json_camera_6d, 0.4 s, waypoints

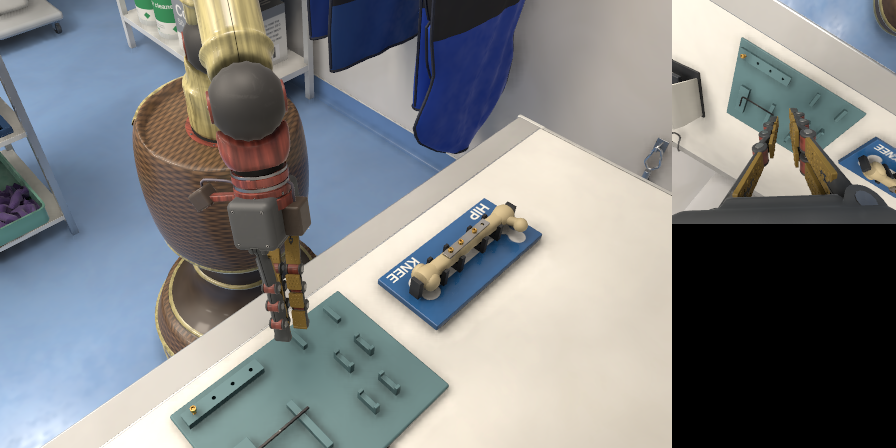R -63 120 743, 11 90 43, 28 -44 85, 18. Base. Camera 730, 0 -70 -72
{"arm": {"position": [-0.063, 0.120, 0.743], "rotation": [-0.952, -0.027, 0.303, 0.284, -0.442, 0.851], "gripper": 0.018}, "base": [0.000, 0.000, 0.000]}

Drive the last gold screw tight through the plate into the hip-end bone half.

{"arm": {"position": [-0.151, 0.180, 0.718], "rotation": [-0.992, 0.093, -0.082, -0.122, -0.641, 0.758], "gripper": 0.018}, "base": [0.000, 0.000, 0.000]}
